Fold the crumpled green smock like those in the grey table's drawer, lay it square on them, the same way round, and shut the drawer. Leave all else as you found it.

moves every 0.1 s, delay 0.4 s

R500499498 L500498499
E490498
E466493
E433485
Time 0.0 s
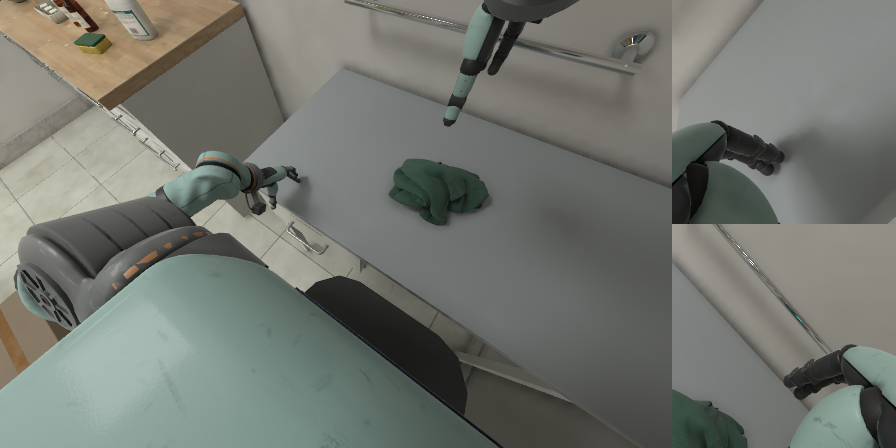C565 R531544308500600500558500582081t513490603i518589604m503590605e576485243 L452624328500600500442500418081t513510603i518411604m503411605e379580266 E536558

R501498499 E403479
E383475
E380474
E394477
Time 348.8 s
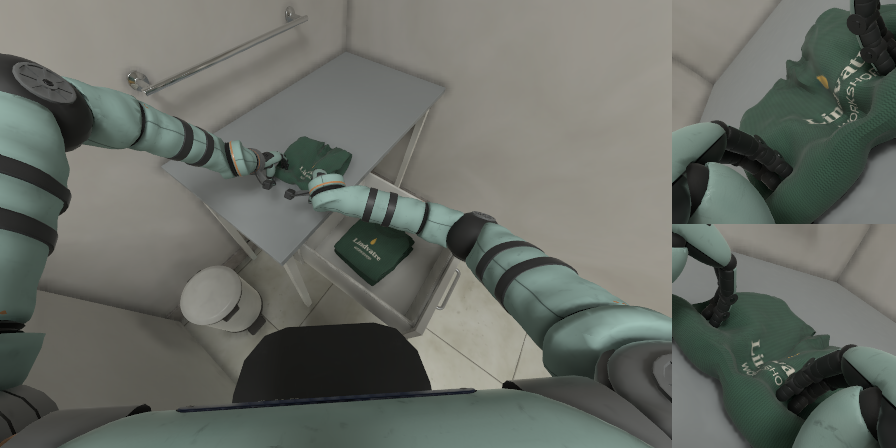C559 R482630353469593518514485598055t512506605i518573605m503573605e562592295 L455631369502599515456514411052t512493604i518428606m504428605e420534302 E497552

hold
Rm498504501
Lm500500499
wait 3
Li500500501m500500501
hold
hold
Lm499500501
hold
Rm499503501
hold
hold
Li500499499
hold
Rm498503502
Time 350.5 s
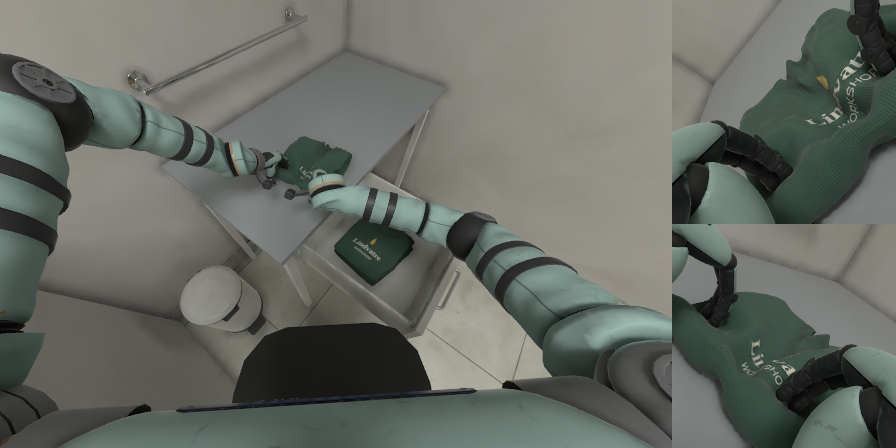C559 R482630353469593518514486598055t512505605i518573605m504574605e562592295 L455631369502599515456514411052t512493604i517428605m503428606e420534302 E497552

Lm501500500
Li501500500
hold
Li501500501
hold
Ri500498500m499500501 Lt500498500i500503501m500502500
R501507502t500504500i500495500m500495500 L501502501t500495500i500505500m500505500e496507500
R502509503497500500500i500495500 L501503502e495509500
R501508503i500495500m499495501 L500503502499500499500t500495500i500504500m500505500e498507500
R501507502497500500500t500503500i500495500 L501503502t500496500i500505500m500505500
R502507501t500504500i500495500m498496502 L501503501t500496500i500505500m500505500
R502508501i500495500m499501502 L501503501t500496500i500505500m500505500
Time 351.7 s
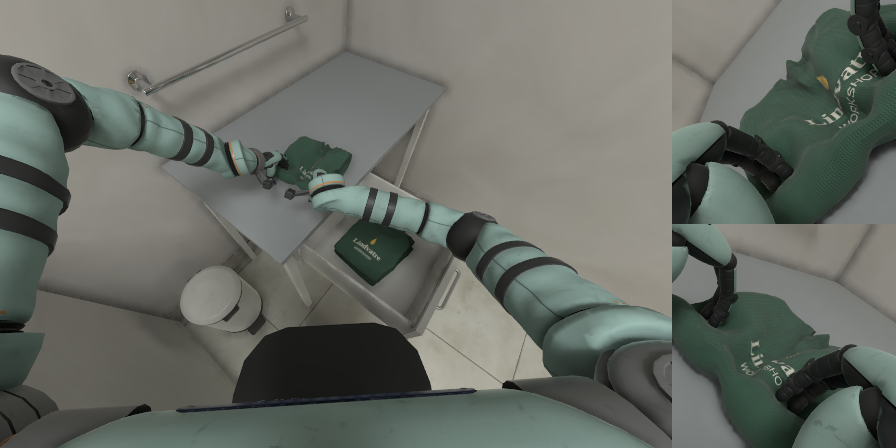C559 R482630354469593518514485598053t512506605i518572605m504572605e562592295 L455631369502599515456514411049t512491604i518430606m504430605e419535302 E497552

R502507501t500504500i500495500 L501503501t500496500i500505500m500505500
R502507501t500504500i500495500 L501503501t500496500i500505500m500505500
R502507502t500504500i500495500 L501503501t500496500i500505500m500505500
R502507502t500505500i500494500m498503502 Lt500496500i500505500m500505500
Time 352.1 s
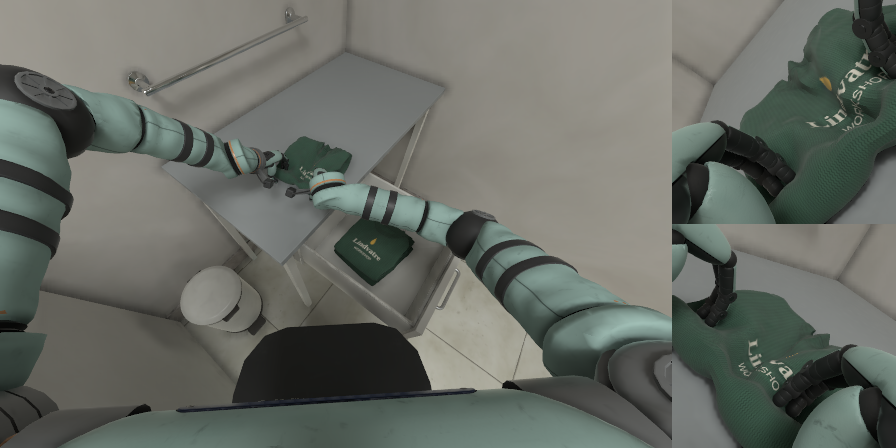C559 R482630355469594517514486598044t512510605i518566605m505567604e562591296 L455631371503599515457515411039t513486604i518434605m504435605e418537302 E497552

R502507502t500505500i500494500 L501504501t500496500i500505500m500505500
R503507502t500505500i500493500 L501504501t500496500i500506500m500505500
R503507502t500505499i500493499 L501504501t500495500m500505500
R503507502t500505499i500497499 L501504501t500495500i500506500m500506500
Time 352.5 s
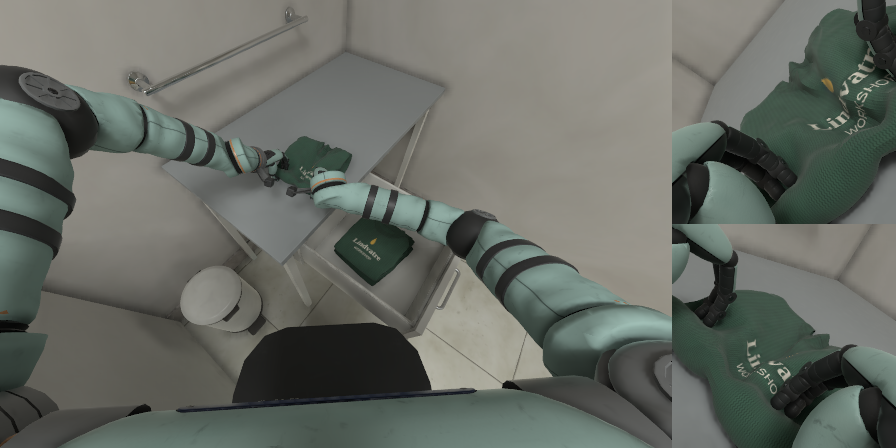C559 R482630356469594517514486598037t513515605i518563606m506566603e562591296 L456631371503599515456515411031t513482605i518438605m504438605e419537302 E497552

R503507502t500505500 Lt500495500i500507500m500506500
R503507502 L501504501t500494500m500506500
R503507503t500504500i499499500 L501505501t500493499i500502499m500501499
Rt500505500 L501505501t500494499
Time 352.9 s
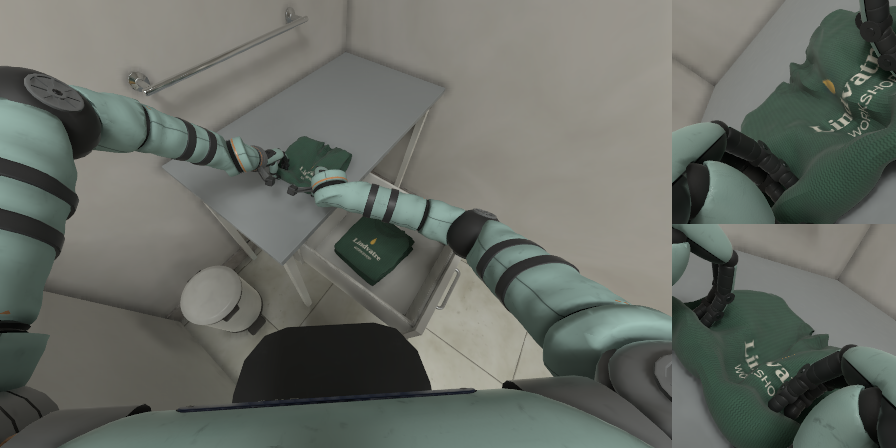C559 R483630356469594517514486598031t513519605i518561606m505564603e562591297 L456631372503599515456515411025t513479605i517441606m504442606e420538303 E497552

R503507503t500505500 L501505501t501488496i500510497m500505498
R503507503t500506500 L502505501t502479492i500517495m500510497
Rt500507499 Lt503471487i499522492m500512496
R502507502t500507499
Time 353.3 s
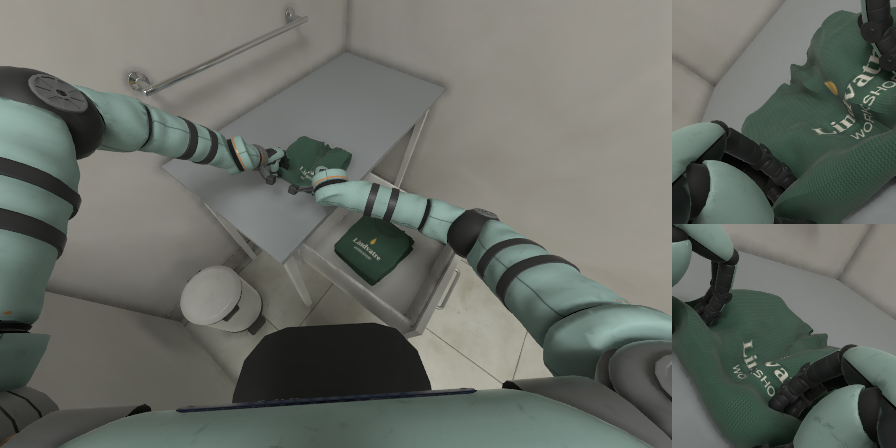C559 R483630357469594517514487598028t513522605i518561605m505564603e562591297 L457630373503599515456515411020t513477605i517444606m504445606e420538303 E497552

Rt500507499 L500505500t503476489i499519493
hold
Rt500503499m498503502
Rt501510497i500492499m498499502
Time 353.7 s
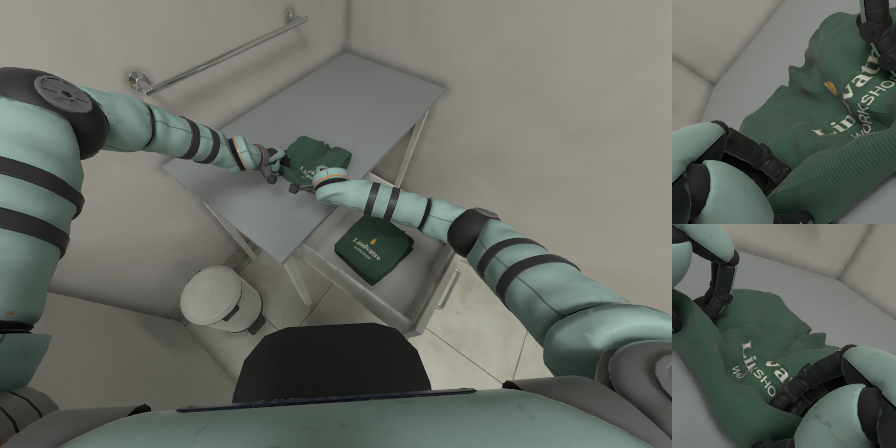C559 R484630358469594517514487598025t513526605i518561606m505564603e562590297 L457631374503599515456515411010t513470603i518448605m504448604e421538303 E497552

Rt502520492i500485496m499496501
Rt503528486i499479493m499493500
Rt503526487
Ri499482494
Rt502522489
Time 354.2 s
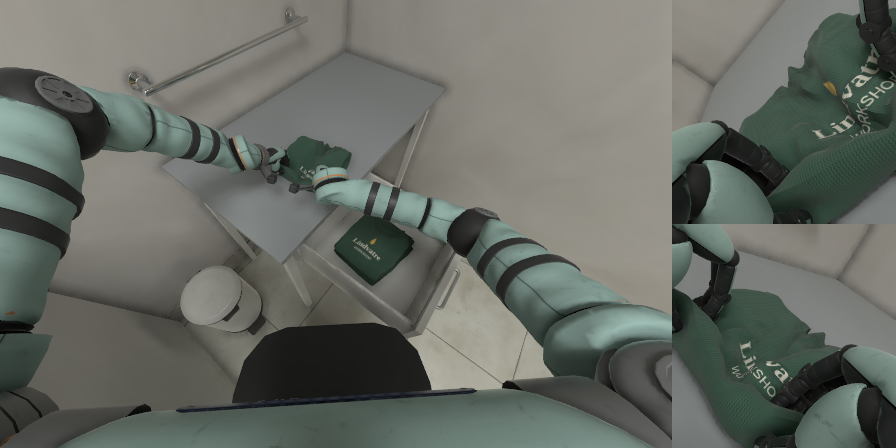C559 R484630358469594517514487598020t513530605i518560606m505564603e562590297 L457630374503599515456515411009t513470603i517448605m503448604e421538303 E497552

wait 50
R502504500 L499502500499500501500
R502502500 L499500500
R501500500e501496503 L499498499
R501498500 L499496499499500501500m500508497
R502497500m499496500 L500494499i500519492
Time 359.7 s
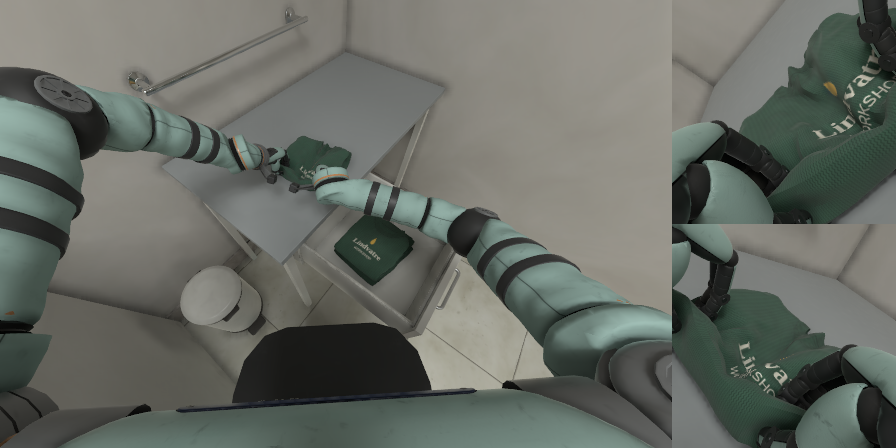C559 R484630358469594517514487598013t514535603i518558605m505561603e562590297 L457630374503599515456515411009t513470603i517448605m503448604e421538303 E497552

R502495499 L501492499t503475489m501508497
R502492500499500500500 L501491500m501508497
R502489501i500482494 L501489501m501509497
R501488501499500500500m500496499 L502487501499500501500t503474488
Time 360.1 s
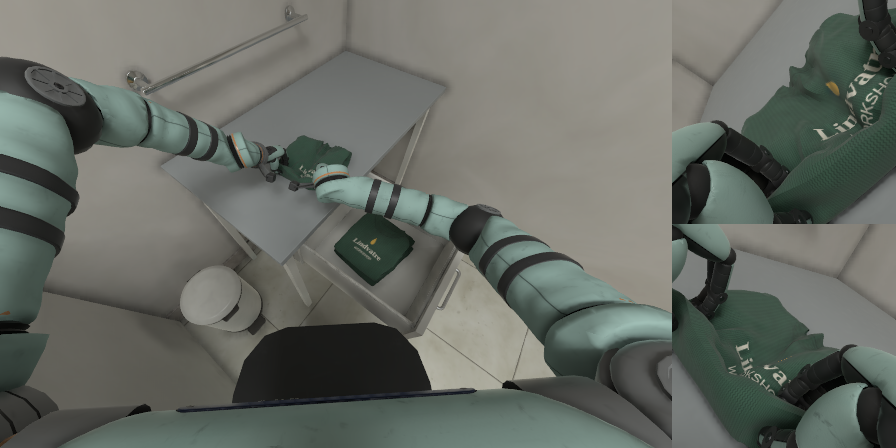C559 R484629357469594516514488598011t514535603i517558605m504561603e563589297 L457629373502599514456513411009t513470603i517449605m503449604e421535302 E497552

R501488501t503522488 L502487501
R502487501499500501500i499482494m500495499 L502487501
R502487502 L502487501499500500500m500509496
R502488502 L502488501
